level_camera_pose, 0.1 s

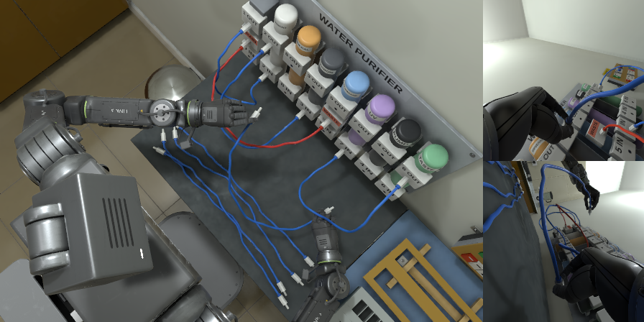R 229 1219 169, 29 63 72, -43 -59 69, 3, tips 13 28 104, 13 51 105, 5 38 53, -9 36 47, -18 35 43. L 23 978 362, 88 44 17, -47 82 33, 4, tips 11 -27 104, 13 -49 105, 5 -38 52, -9 -36 47, -18 -35 43. Base. Camera 1286, 0 97 26, 100 0 0
R557805292529563572457441569003t500500500i500500500m500500500r500500500l500500500 L506745341588544517453582533004t500500500i500500500m500500500r500500500l500500500 B500500500

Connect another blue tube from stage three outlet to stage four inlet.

R565802302520560577454436562000t501513496i502488496 L518743345589545502458582539000t503488497i502511496m500500501r500501500
